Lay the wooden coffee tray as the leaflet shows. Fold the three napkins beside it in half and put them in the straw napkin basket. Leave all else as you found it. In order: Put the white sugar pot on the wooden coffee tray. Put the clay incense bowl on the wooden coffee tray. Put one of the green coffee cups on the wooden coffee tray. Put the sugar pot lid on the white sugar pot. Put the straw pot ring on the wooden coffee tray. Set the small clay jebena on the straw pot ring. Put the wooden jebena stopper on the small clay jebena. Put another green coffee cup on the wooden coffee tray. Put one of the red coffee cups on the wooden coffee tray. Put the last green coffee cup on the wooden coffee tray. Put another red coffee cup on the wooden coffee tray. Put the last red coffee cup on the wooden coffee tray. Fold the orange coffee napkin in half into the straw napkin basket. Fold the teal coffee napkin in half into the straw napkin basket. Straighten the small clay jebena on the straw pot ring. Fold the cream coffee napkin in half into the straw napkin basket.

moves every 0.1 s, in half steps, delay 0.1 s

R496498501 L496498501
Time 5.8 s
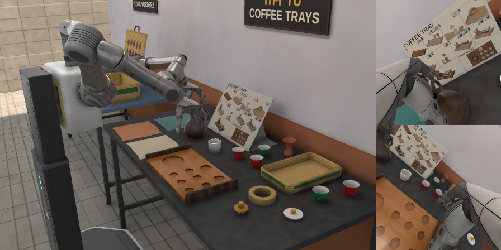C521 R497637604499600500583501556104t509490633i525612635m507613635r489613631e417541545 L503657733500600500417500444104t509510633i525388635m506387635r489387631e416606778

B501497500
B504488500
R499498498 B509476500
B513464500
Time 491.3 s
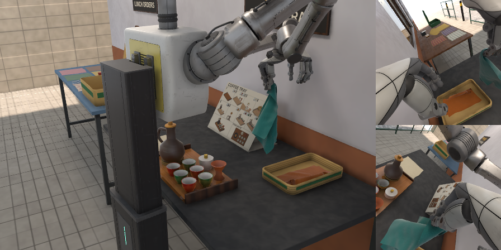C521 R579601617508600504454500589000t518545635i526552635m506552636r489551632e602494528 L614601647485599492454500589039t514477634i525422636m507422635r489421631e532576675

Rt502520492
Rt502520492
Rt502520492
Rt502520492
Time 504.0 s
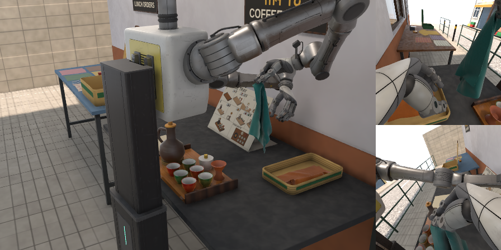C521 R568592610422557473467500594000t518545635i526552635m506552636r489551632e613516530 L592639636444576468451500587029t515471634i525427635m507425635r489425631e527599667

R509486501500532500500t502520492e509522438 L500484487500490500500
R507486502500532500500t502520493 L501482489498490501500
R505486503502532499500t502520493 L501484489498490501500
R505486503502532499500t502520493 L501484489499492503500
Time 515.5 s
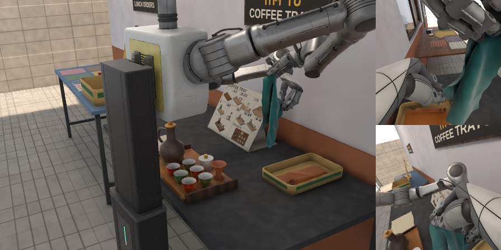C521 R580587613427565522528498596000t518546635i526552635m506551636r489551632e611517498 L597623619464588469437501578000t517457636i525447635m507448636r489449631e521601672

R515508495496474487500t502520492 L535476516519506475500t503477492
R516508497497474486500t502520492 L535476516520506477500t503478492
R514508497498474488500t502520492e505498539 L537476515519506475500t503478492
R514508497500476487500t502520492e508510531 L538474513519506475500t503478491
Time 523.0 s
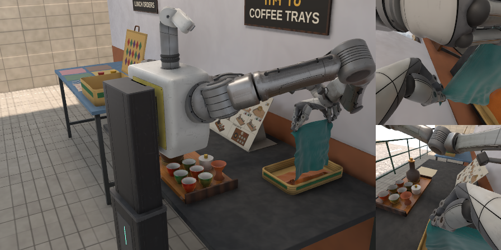C521 R603639597458588478454500589000t518545635i526552635m506551636r489551632e616556514 L645640619536592518454500589000t517456636i525446636m507448636r489449631e540611660

R501520483t502520492 L501516478t503478492
R499524485t502520492 L501522478t503478492
R496528495499500498500t502520492 L497526486t503478491
R493530504t502520492 L495528497t503478491
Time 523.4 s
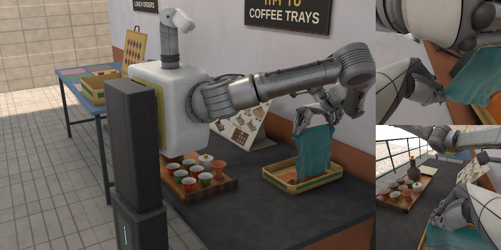C521 R604644594458588478454500589000t518545635i526552635m506551636r489551632e616559512 L646643615536592519454500589000t517456636i525446636m507448636r489449631e541612658

R489528512t502520492 L491530510t503478492
R489526516t502520492 L489528516t503478492
R487522519t502520492 L485524520t503478492
R485522520t502520492 L484522522t503478492
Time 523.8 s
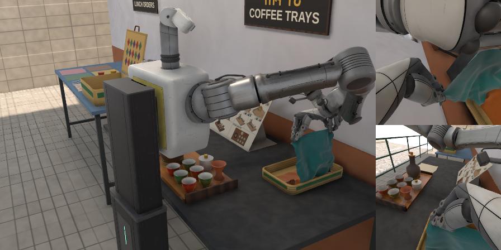C521 R603650596458588478454501589000t518545635i526552635m506551636r489551632e617562515 L646650616536592519454500589000t517456636i525446636m507448636r489449631e540616658

R486520522t502520492 L485520524t503478492
R486518522t502520492 L485520524t503478492
R486518522t502520492 L483520525t503478492
R484520522t502520492 L484518527t503478492
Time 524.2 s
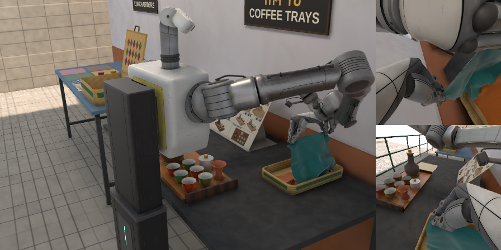C521 R601655600458588478454501589000t518545635i526552635m506551636r489551632e618566520 L643655620536592518454500589000t517456636i525446636m507448636r489449631e536620661

R484520522t502520492 L484518527t503478492
R486520522t502520492 L485518524t503478492
R486520522t502520492 L485520524t503478492
R485520520t502520492 L485520524t503478492
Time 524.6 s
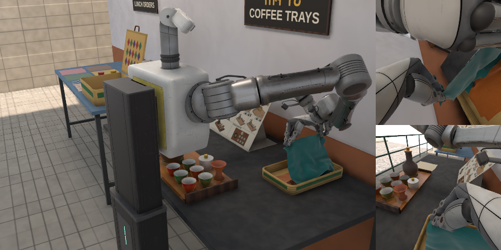C521 R598659605458588478454501589000t518545635i526552635m506551636r489551632e619569524 L640659626536592518454500589000t517456636i525446636m507448636r489449631e533623665

R484520520t502520492 L485520524t503478491
R486520522t502520492 L485520524t503478491
R488518521t502520492 L484520522t503478492
R489516516t502520492 L485516520t503478492
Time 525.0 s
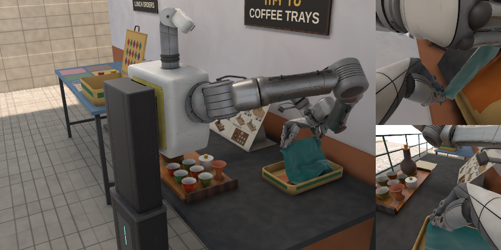C521 R596664610458588478454501589000t518545635i526552635m506551636r489551632e619573529 L638664631536592518454500589000t517456635i525446636m507448636r489449631e529626667

R489512512t502520492 L490512514t503478492
R491508510t502520492 L492506509t503478492
R494504506t502520492 L494502506t503478492
Rt502520492 Lt503478492
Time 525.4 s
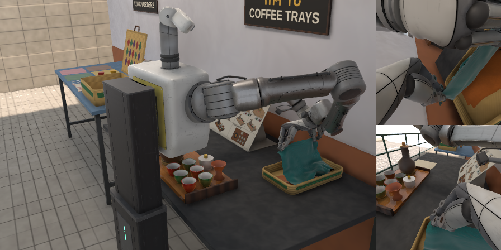C521 R594667613458588478454501589000t518545635i526552635m506551636r489551632e619575532 L636667634536592518454500589000t517456636i525446636m507448636r489449631e527628669

Rt502520492 Lt503478492
Rt502520492 Lt503478492
Rt502520492 Lt503478492
Rt502520492 Lt503478492
Rt502520492 L496498501t503478492
R495498504t502520492 L495498504501500497500t503478491
R492498509t502520492 L492500509t503478491
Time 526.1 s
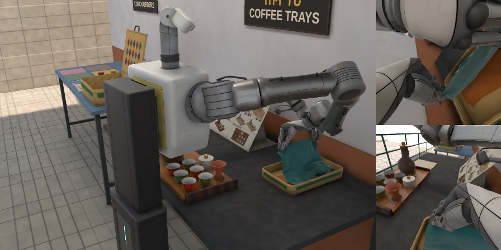C521 R594668613458588478454500589000t518545635i526552635m506551636r489551632e619576532 L636668635536592519454500589000t517456636i525446636m507448636r489449631e527628669

R490500514502500499500t502520492 L490500514t503478492
R487500519t502520492 L487500519t503478492
R486502522t502520492 L486500522t503478492
R484502522t502520492 L485502524t503478492
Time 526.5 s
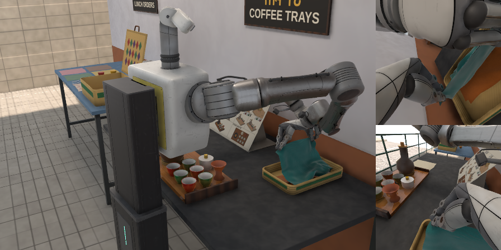C521 R592668616458588479454500589000t518545635i526552635m506551636r489551632e619576534 L634668638537591519454500589000t517456636i525446636m507448636r489449631e525629671

R484502522t502520492 L485502524t503478492
R484502522t502520492 L485502524t503478492
R485502524t502520492 L485500524t503478492
R485502524t502520492 L484500522t503478492
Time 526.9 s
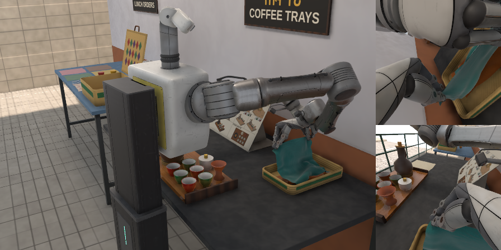C521 R590669621458588479454500589000t518545635i526552635m506551636r489551632e618577538 L632669643537591519454500589000t517456636i525446636m507448636r489449631e522630674

R487500523t502520492 L485502524t503478492
R486500522t502520492 L484502522t503478492
R485500520t502520492 L487500519t503478492
R488500515t502520492 L491500516t503478492
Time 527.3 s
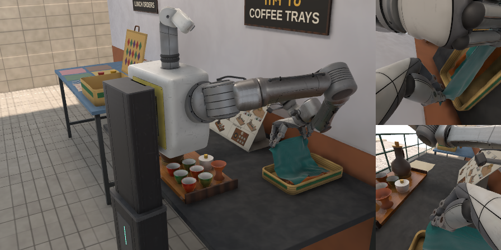C521 R587669626458588479454500589000t518545635i526552635m506551636r489551632e617579543 L629669648537591519454500589000t517456636i525446636m507448636r489449631e519631676

R491500511t502520492 L491500511t503478492
R494500508t502520492 L492498507t503478491
Rt502520492 L495498504t503478491
Rt502520492 L498498501500502500500t503478492e505506490
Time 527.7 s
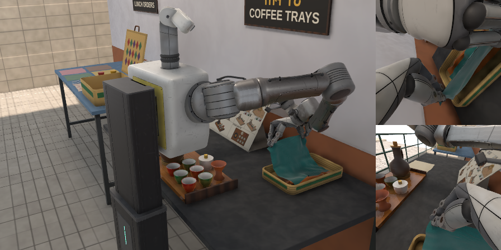C521 R586670629458588479454500589000t518545635i526552635m506551636r489551632e617579545 L628670650537591519454500589000t517456635i525446636m507448636r489449631e517631678

Rt502520492 Lt503478492
Rt502520492 Lt503478492
Rt502520492 Lt503478492
Rt502520492 Lt503478492
Rt502520492 Lt503478492
Rt502520492 Lt503478492
Rt502520492 Lt503478492
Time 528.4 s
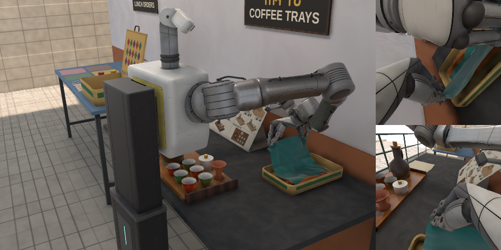C521 R586670629458588479454500589000t518545635i526552635m506551636r489551632e617579545 L628670650537591519455500589000t517456636i525446636m507448636r489449631e517632677

Rt502520492 L497498499t503478492
R500502494t502520492 L501502496t503478492
R505506490t502520492 L505506490t503478492
R508510485t502520492 L509510484t503478492
R510512480t502520492 L510512480500498500500t503478491
R511516477t502520492 L511514477t503478491
